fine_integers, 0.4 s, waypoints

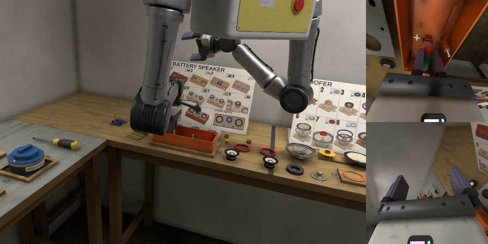R 410 -71 362, 83 52 -21, 12 -54 -83, 94. L 291 67 63, 0 0 -100, -66 75 0, 16. Base. Camera -627 608 519, 78 -51 -37, -52 -85 7
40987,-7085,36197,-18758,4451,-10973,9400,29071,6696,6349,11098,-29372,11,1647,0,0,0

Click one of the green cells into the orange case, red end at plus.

40996,-7097,36203,-18757,4448,-10974,9400,29062,6602,5516,11087,-29417,39,883,3,-1,3
